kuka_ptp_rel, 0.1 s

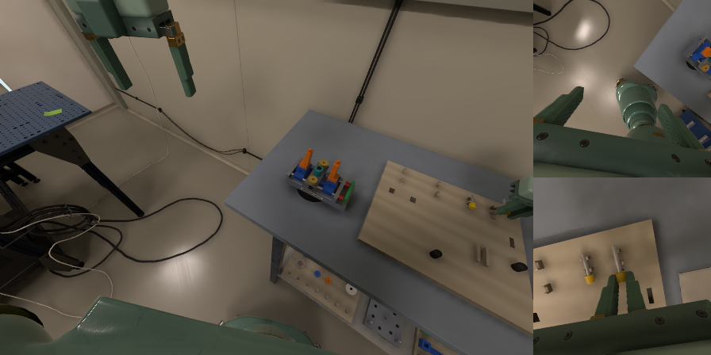R joints 94 72 -101 75 108 -74 49, 520 -560 62, 19 -8 -98, -39 -92 0, 12. L joints 145 50 -112 104 162 -120 92, 444 259 358, 0 0 -100, 0 -100 0, 110. Torso joints 284. Base. Camera 162 14 513, 61 12 -78, 19 -98 0

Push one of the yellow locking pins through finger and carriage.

R: PTP_REL {A1 0.92, A2 0.87, A3 0.19, A4 2.33, A5 -0.31, A6 -1.42, A7 2.00}
R: GRIP(0.0)
L: PTP_REL {A1 0.04, A2 0.07, A3 0.00, A4 0.06, A5 0.01, A6 -0.01, A7 0.01}
